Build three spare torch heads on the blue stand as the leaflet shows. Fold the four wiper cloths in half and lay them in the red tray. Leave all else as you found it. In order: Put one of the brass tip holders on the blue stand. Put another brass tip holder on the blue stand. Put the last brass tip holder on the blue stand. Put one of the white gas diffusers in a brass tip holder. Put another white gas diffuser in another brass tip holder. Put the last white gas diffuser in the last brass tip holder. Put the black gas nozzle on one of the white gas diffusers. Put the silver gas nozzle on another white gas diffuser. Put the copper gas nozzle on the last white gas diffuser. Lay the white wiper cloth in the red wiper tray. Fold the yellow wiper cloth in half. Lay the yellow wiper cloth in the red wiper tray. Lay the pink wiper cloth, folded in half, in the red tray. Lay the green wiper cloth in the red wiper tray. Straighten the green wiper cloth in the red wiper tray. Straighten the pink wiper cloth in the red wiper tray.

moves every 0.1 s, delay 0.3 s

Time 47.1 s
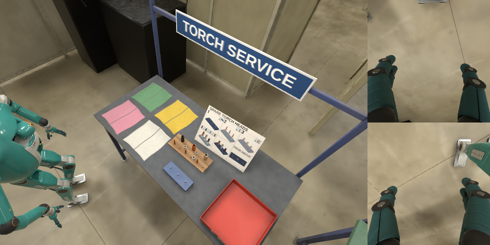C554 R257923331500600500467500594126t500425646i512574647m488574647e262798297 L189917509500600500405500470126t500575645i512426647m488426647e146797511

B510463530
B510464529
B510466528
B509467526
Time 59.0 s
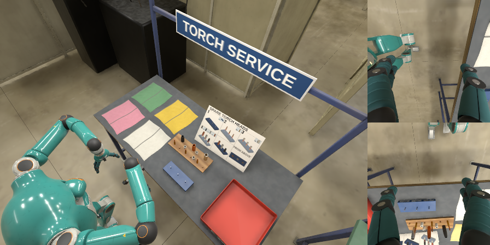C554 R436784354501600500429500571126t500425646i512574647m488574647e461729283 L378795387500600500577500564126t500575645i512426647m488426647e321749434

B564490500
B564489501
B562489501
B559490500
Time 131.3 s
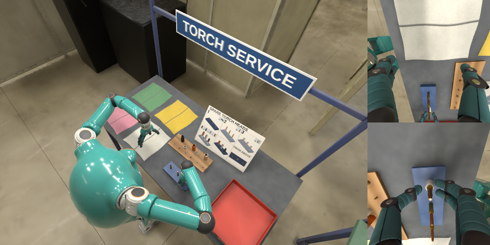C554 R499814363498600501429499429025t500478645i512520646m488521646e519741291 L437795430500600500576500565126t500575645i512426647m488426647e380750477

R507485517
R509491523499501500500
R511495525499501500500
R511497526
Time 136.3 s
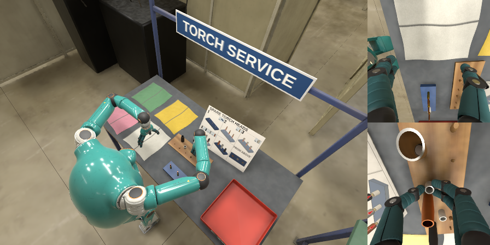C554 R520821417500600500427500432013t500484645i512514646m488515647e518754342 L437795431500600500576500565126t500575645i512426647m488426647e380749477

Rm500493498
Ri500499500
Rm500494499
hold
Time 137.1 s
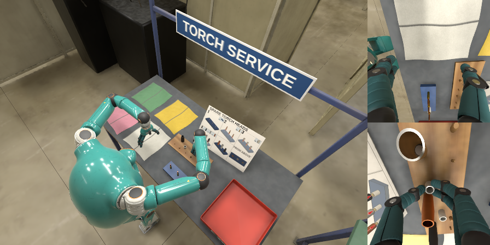C554 R520821417500600500427500432011t500485645i512512646m488515647e518754342 L437795431500600500576500565126t500575645i512426647m488426647e380749477

hold
hold
R500490500
R500480499
R498476496
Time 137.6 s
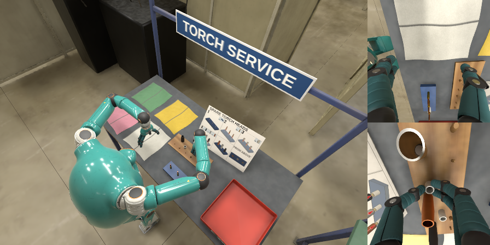C554 R520821417500600500427500432011t500485645i512512646m488514647e518754342 L437795431500600500576500565126t500575645i512426647m488426647e380749477

R494479493500499500500
R491482490
R489485486
R488487484499499500500
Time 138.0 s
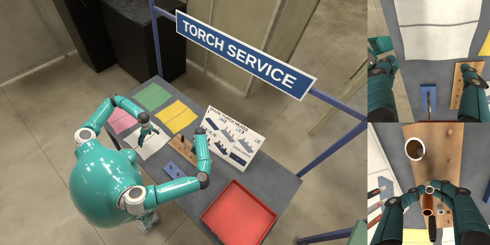C554 R520814416500600500427500432011t500485645i512512645m488514647e518750341 L437795431500600500576500565126t500575645i512426647m488426647e380749477

R487490483
R486491483
R485493482
R485494482500499500500e503493484
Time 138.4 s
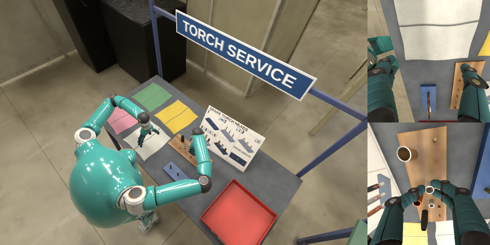C554 R515807410500600500428500431011t500485645i512512645m488514647e520747335 L437795431500600500576500565126t500575645i512426647m488426647e380749477

R486495482e502492485
R486495482
R485496482
R485496482
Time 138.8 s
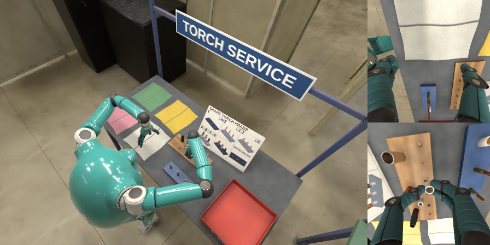C554 R509803402501600500429501430011t500485645i512512645m488514647e521744328 L437795431500600500576500565126t500575645i512426647m488426647e380750477

R486496482
R486497482
R485497482500499501500
R485498482
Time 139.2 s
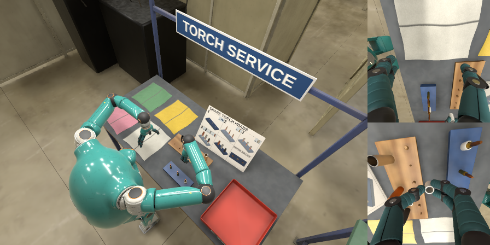C554 R502801393501600500429501430011t500485645i512512645m488514647e522742320 L437795431500600500576500565126t500575645i512426647m488426647e380749476

R485499481
R485500481
R485502482
R485505483
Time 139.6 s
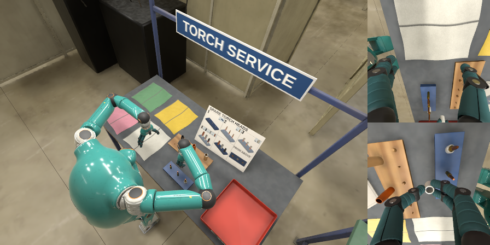C554 R496800386500600500429500429011t500485645i512512645m488514647e522741315 L437795431500600500576500565126t500575645i512426647m488426647e380749476

R486507485
R492505491
hold
hold
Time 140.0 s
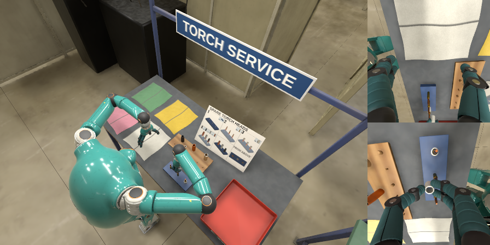C554 R489801378500600500429500429011t500485645i512512645m488514647e522740310 L437795431500600500576500565126t500575645i512426647m488426647e380749476

R500500500
hold
R499502499
R499504499
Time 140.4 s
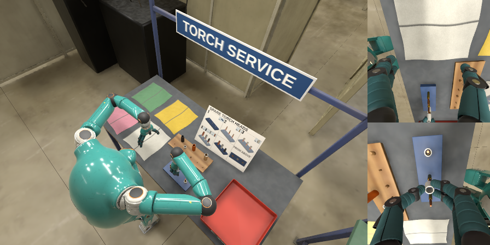C554 R487802376500600500429500429011t500485645i512512645m488514647e522741309 L437795431500600500576500565126t500575645i512426647m488426647e380749476

R499506499
R500508500
R500509500
R500510500
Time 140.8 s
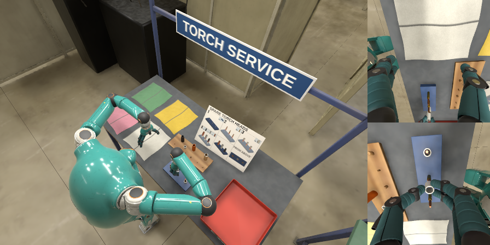C554 R487803375500600500429500429011t500485645i512512645m488514647e522741309 L437795431500600500576500565126t500575645i512426647m488426647e380749476

R500510500
R500510500
R500506500500500499500
hold
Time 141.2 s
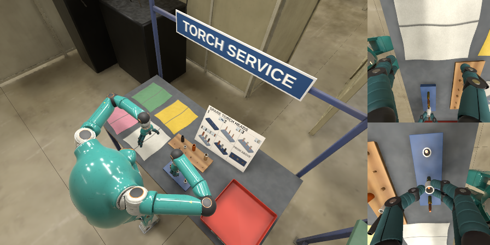C554 R487808375499600500429500429011t500485645i512512645m488514647e522744309 L437795431500600500576500565126t500575645i512426647m488426647e380749476

hold
R500501500
R501503501
R501504501
R500504500
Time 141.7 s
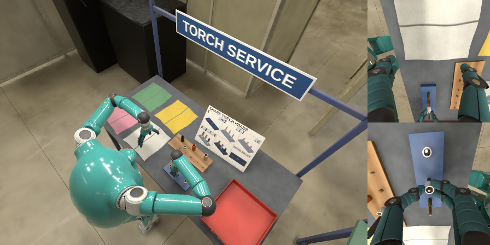C554 R487810375500600500429500429011t500485645i512512645m488514647e522745309 L437795431500600500576500565126t500575645i512426647m488426647e380749476

R500504500
R500505500
R500506500
R500507500e500500500
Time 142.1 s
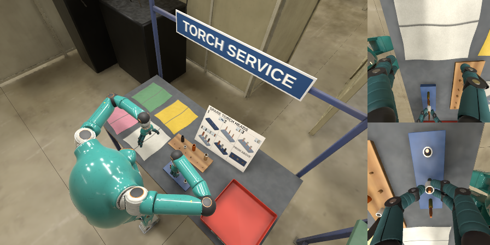C554 R487811375500600500429500429011t500485645i512512645m488514647e522746309 L437795431500600500576500565126t500575645i512426647m488426647e380749476

R500508500
R500508500
R500509499
R500508500
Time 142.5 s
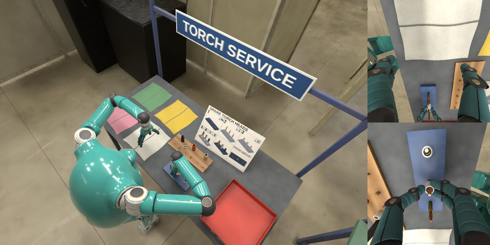C554 R487814375500600500429500429011t500485645i512512645m488514647e522747310 L437795431500600500576500565126t500575645i512426647m488426647e380749476

R500508500
R500507500
R500505500
R500504500
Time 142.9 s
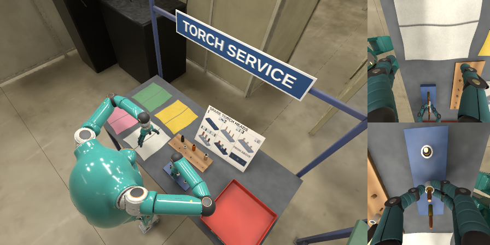C554 R487818375500600500429500429011t500485645i512512645m488514647e522749310 L437795431500600500576500565126t500575645i512426647m488426647e380749476

R500504500t500506499i500498500m500493498
Rt500507498i500497499
Rm500492497
hold
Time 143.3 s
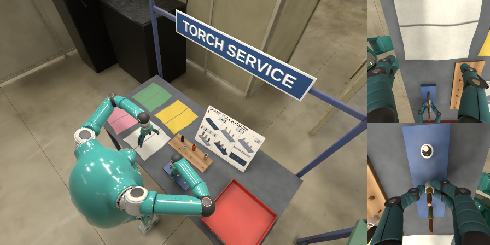C554 R487819375500600500429500429011t500485645i512511645m488514646e522750310 L437795430500600500576500565126t500575645i512426647m488426647e380749476

Rt500505498m500494498
R500501500t500502500i500499500m500498500
Rt500499500i500501500m500501500
R500500500t500498500i500503500m500502500
Rt500497500i500504500m500503500
Rt500496500i500505500m500504500
Rt500495500i500506501m500505500
Rt500497500i500505501
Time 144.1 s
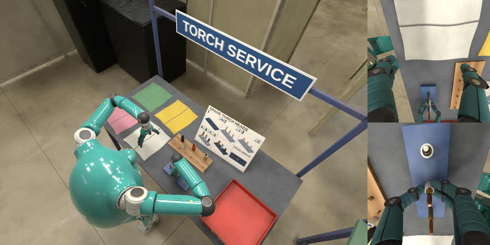C554 R487820375500600500429500429014t500483645i512513645m488515646e522750310 L437795430500600500576500565126t500575645i512426647m488426647e380749476

Ri500504501
hold
hold
R500489500
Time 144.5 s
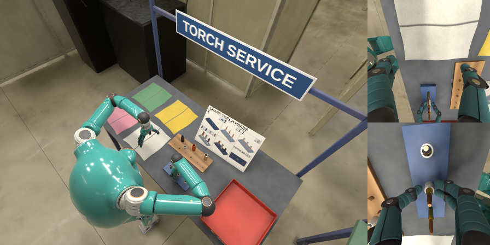C554 R487820375500600500429500429024t500478645i512519646m488520646e522750310 L437795431500600500576500565126t500575645i512426647m488426647e380749476

R500477500
R500473500
R500474500
R500475503
R502477507500499501500
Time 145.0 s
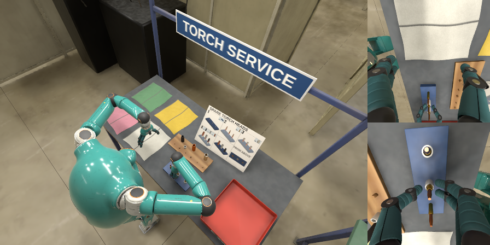C554 R487813375500600500429501429025t500478645i512520646m488521646e522745309 L437795431500600500576500565126t500575645i512426647m488426647e380749476

R505484515500498501500
R507491521
R507494525500499500500
R507496526500499500500
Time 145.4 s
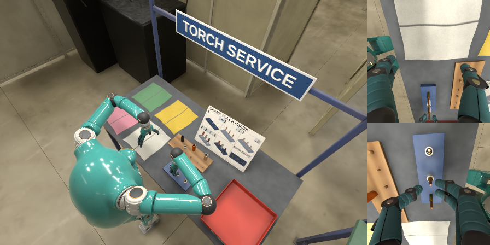C554 R487803378500600501430500429025t500478645i512520646m488521646e522741312 L437795431500600500576500565126t500575645i512426647m488426647e380749476

R507497526
R507498526500499500500
R507499526500498499500
R506501526
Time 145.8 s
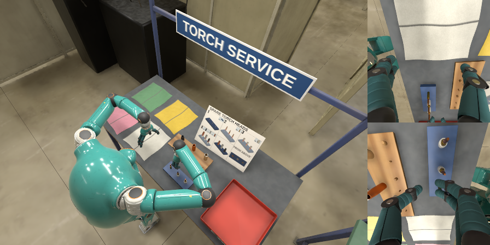C554 R490800387500600500431500427025t500478645i512520646m488521646e522742319 L437795431500600500576500565126t500575645i512426647m488426647e380749476

R505502526500499500500
R505501526
R504501526501498500500e495499522
R504502526
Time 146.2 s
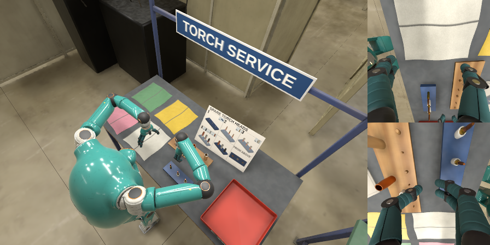C554 R493800399500600500433500426025t500478645i512520646m488521646e521743329 L437795431500600500576500565126t500575645i512426647m488426647e380749476

R504503527
R505503526500499500500
R505503526500498500500
R506504526
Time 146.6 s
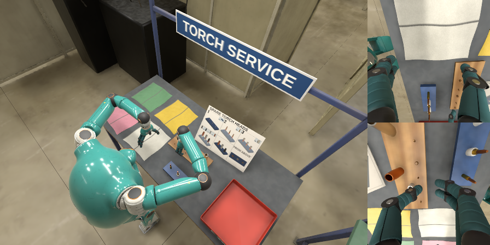C554 R495801410500600500434500425025t500478645i512520646m488521646e519744339 L437795430500600500576500565126t500575645i512426647m488426647e380749476

R507507524
R507510521
R504507513
hold
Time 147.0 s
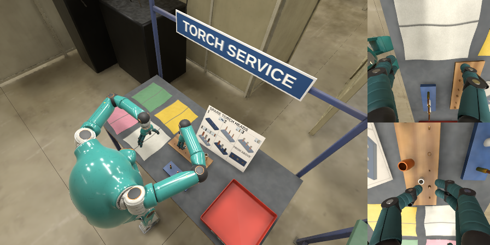C554 R498802422500600499436499423025t500478645i512520646m488521646e515745349 L437795431500600500576500565126t500575645i512426647m488426647e380749476

hold
hold
R500505500
R500510500
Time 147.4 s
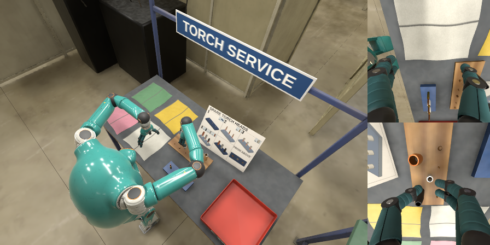C554 R500805428500600500436499423025t500478645i512520646m488521646e513747354 L437795431500600500576500565126t500575645i512426647m488426647e380749477

R499513500
R500512500
R500511500
R500512500
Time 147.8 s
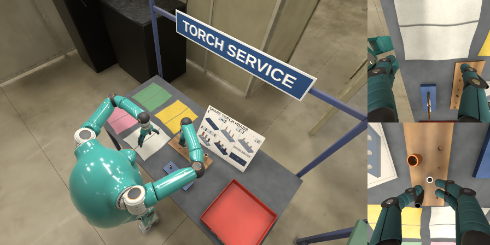C554 R500808428500600500436500424025t500478645i512520646m488521646e512749354 L437795431500600500576500565126t500575645i512426647m488426647e380749476

R500513500
R500512500
R500511500
R500512500
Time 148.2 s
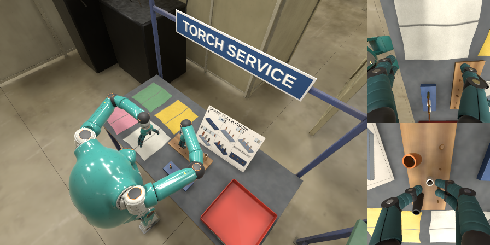C554 R499813428500600500436500423025t500478645i512520646m488521646e512752354 L437795431500600500576500565126t500575645i512426647m488426647e380749476

R500512500
R500511500
R500507500
R500502500
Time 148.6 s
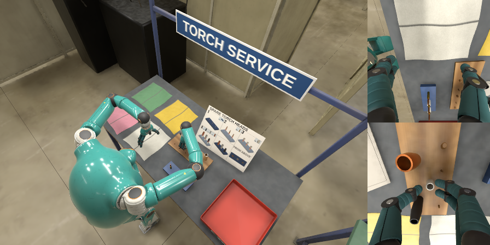C554 R499818428500600500436500423025t500478645i512520646m488521646e512754354 L437795431500600500576500565126t500575645i512426647m488426647e380749476

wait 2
Rt500505500i500496500m500496500
hold
R501500499i500496500m500496500
Rt500505500i500496500m500496500
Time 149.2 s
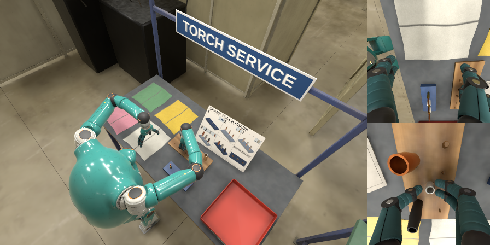C554 R499821428500600500436500423025t500479645i512520646m488520646e512755354 L437795431500600500576500565126t500575645i512426647m488426647e380749476

R500500500i500496500m500496500
Rt500501500i500501500m500499500
Rt500503498i500499499m500497498
Rt500506497i500497498m500494497
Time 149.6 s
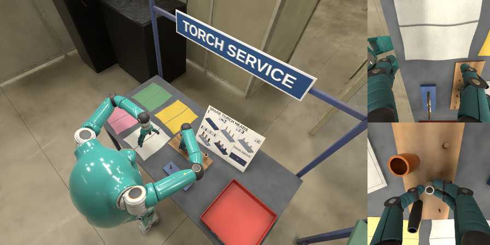C554 R500821428500600500436500423016t500484645i512516646m488517646e512755354 L437795431500600500576500565126t500575645i512426647m488426647e380749476

Rt500507496i500495498m500493497
Rt500506498m500493498
Rt500506498
hold
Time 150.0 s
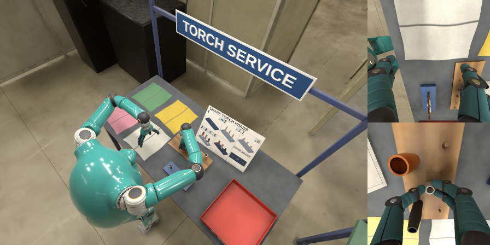C554 R500821428500600500436500423012t500486645i512513645m488516646e512755354 L437795431500600500576500565126t500575645i512426647m488426647e380749476

Rm500492498
hold
Rt500503499i500499500m500494498
hold
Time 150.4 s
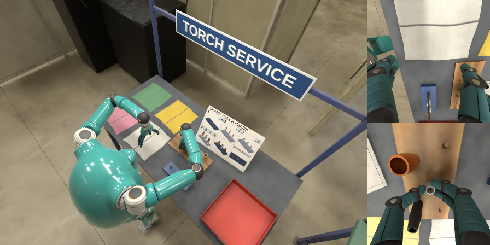C554 R500821428500600500436500423011t500486644i512512645m488516646e512755354 L437795431500600500576500565126t500575645i512426647m488426647e380749476

hold
hold
R500490500
R500479499e502486499
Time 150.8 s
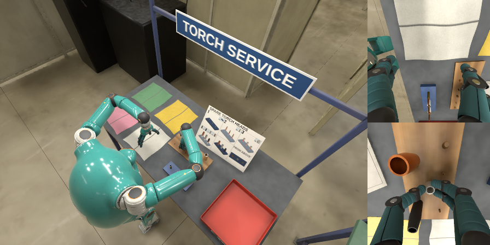C554 R500821428500600500436500423011t500486645i512512645m488516646e512755354 L437795431500600500576500565126t500575645i512426647m488426647e380749476

R498476497t500505499i500498500m500494498e503483497
R494479493500501500500
R491481489500502500500t500505498
R490483486500502500500t500506498i500497499m500493498
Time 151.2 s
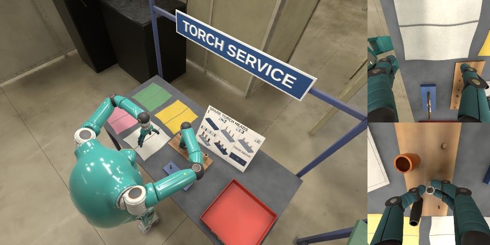C554 R500815428500600500436500423011t500486645i512512645m488516646e513751353 L437795431500600500576500565126t500575645i512426647m488426647e380749476

R489487484
R488489483500501500500
R488491481500502500500m500492498
R489493480t500505499i500498500m500493498
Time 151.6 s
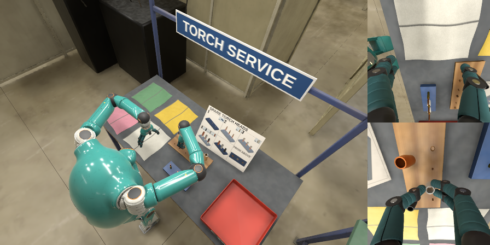C554 R496808423500600500434500425011t500486645i512512646m488516646e514748350 L437795431500600500576500565126t500575645i512426647m488426647e380749476

R489494480499501501500
R489494480499501501500t500505498
R489495479i500498499
R489496479500501500500
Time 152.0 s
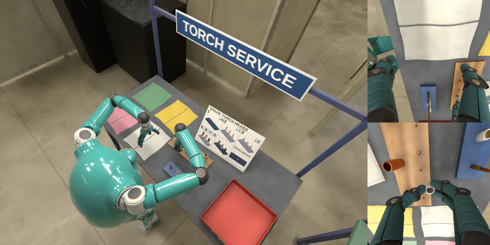C554 R490803414500600501432501426011t500486646i512512646m488516647e518745343 L437795431500600500576500565126t500575645i512426647m488426647e380749476

R489496479500502500500
R489496479
R489497479499501500500
R488499479
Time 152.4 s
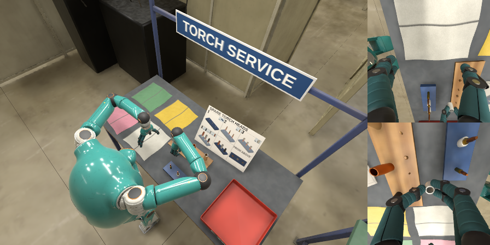C554 R486801406500600501431500427011t500486645i512512646m488516647e519745338 L437795431500600500576500565126t500575645i512426647m488426647e380749476

R487500480500501500500e502496490
R486502481e502496491
R486505482
R487508484
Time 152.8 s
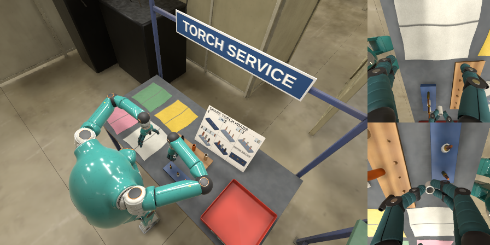C554 R481800396500600500430500428011t500486645i512512646m488516647e520744333 L437795431500600500576500565126t500575645i512426647m488426647e380749476

R492505490
hold
R500500500499500501500
hold
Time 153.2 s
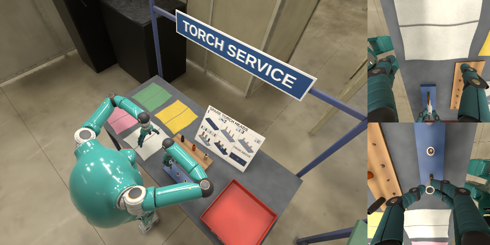C554 R475802388500600500430501429011t500486645i512512646m488516647e521743329 L437795430500600500576500565126t500575645i512426647m488426647e380749476

R500500500500500500500
R500500500
hold
R501500501
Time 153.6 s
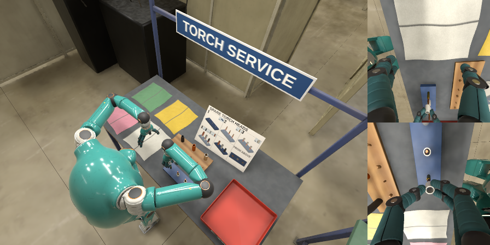C554 R474802388500600500430500429011t500486645i512512646m488516647e521744329 L437795431500600500576500565126t500575645i512426647m488426647e380749476

R502501502
R501504502
R500507501
R500509500
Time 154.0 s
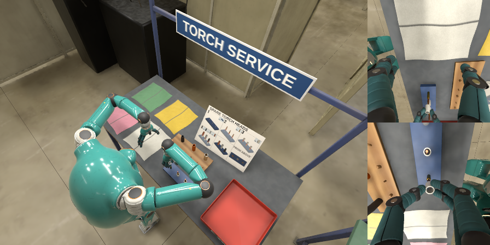C554 R474802388500600500430500429011t500486645i512512646m488516647e521744329 L437795431500600500576500565126t500575645i512426647m488426647e380749476

R500510500
R500510500
R500509500
R500506500
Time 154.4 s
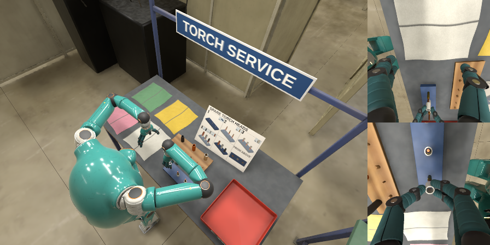C554 R475806388500600500430500429011t500486645i512512646m488516647e521746329 L437795431500600500576500565126t500575645i512426647m488426647e380749476

hold
hold
hold
R500502500
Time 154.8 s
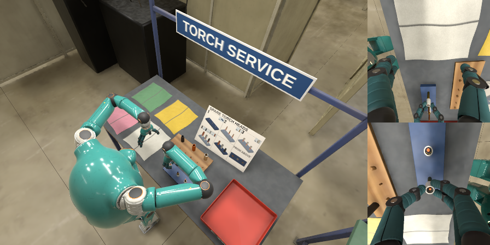C554 R475809388500600500430500429011t500486645i512512646m488516647e521748329 L437795431500600500576500565126t500575645i512426647m488426647e380749476

R501504499
R501505499
R500504500
R500504501
R500505501
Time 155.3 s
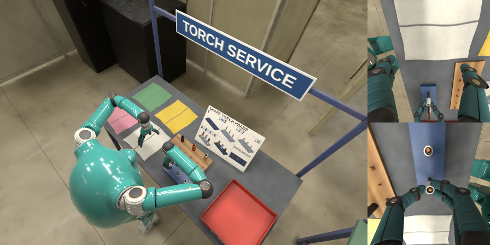C554 R475810388500600500430500429011t500486645i512512646m488516647e521748329 L437795431500600500576500565126t500575645i512426647m488426647e380749476

R500506500
R500506499
R500507500
R500509500
